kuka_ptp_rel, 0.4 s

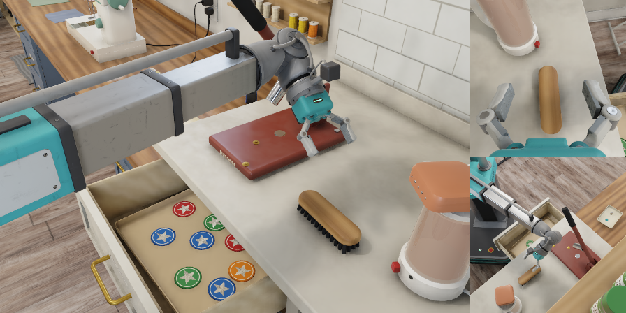R joints -55 141 141 -54 -102 -82, 595 499 1076, 53 -63 -57, -77 -64 0, 70. Torso joints 688. Camera 553 -129 1497, -16 80 -58, 98 20 0

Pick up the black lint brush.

SET_torso({t1 -39.9})
